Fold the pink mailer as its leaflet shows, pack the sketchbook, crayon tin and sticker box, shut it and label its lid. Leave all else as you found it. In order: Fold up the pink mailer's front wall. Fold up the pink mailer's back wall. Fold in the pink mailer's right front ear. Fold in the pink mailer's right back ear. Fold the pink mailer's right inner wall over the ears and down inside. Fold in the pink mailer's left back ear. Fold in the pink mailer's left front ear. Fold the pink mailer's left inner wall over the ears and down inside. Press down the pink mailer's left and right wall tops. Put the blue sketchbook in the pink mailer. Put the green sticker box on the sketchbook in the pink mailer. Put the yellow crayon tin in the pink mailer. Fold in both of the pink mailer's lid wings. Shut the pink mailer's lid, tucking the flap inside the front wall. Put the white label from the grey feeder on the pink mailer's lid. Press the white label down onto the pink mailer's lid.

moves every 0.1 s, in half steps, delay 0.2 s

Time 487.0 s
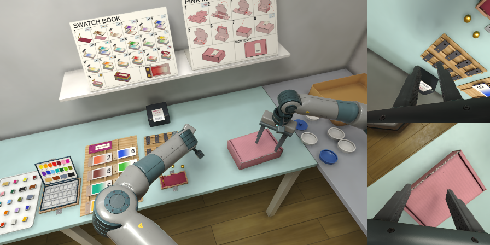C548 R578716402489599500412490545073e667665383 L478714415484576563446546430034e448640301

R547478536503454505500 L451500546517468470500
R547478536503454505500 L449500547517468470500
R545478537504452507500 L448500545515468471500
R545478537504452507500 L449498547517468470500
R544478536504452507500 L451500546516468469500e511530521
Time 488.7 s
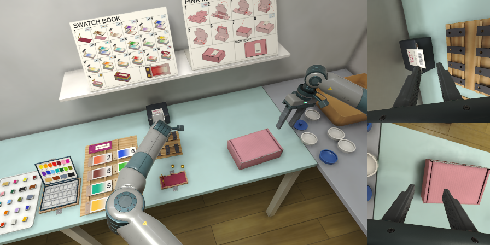C548 R599707420480598494407479470060e681664379 L454715439484568572515573434034e450655307

L485564569514498503500
L483560577514498503500
L483540570
L484518560507500503500
L487502554
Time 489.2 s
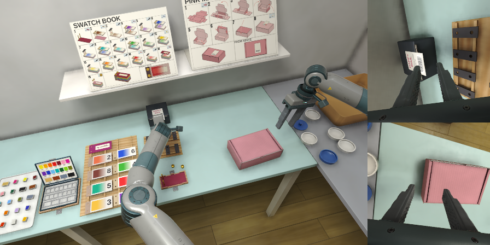C548 R599707421480598494407479470060e681664379 L451726451483563576515578439034e456664315

L488496548
L492492531
L497490514
L500488500
hold
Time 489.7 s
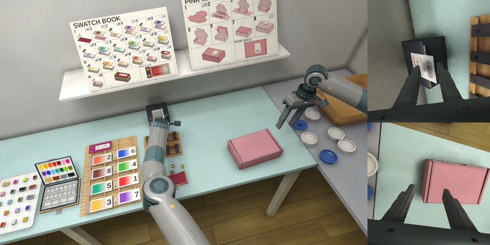C548 R599707421480598494407479470060e681664379 L449727461482562577514579440034e469671325

hold
L501496494500500500466
hold
hold
L501498494
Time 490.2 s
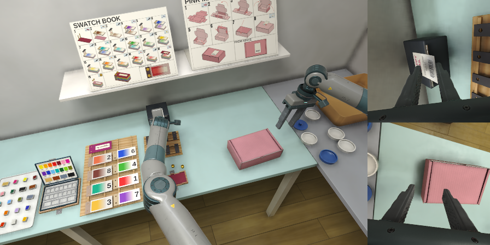C548 R599707421480598494407479470060e681664379 L449726462482561577514579440014e469671325

L501496494
L501480497
L500460500
L498438508
L498428508
L504422495
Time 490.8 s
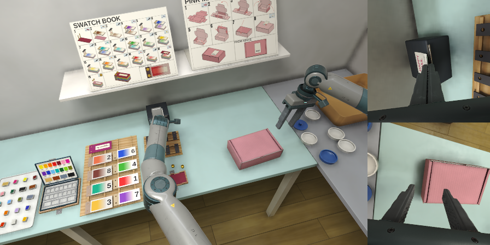C548 R599707421480598494407479470060e681664379 L448724462482561577514579440000e470669326

L506424477
L506446472
hold
hold
L501498494
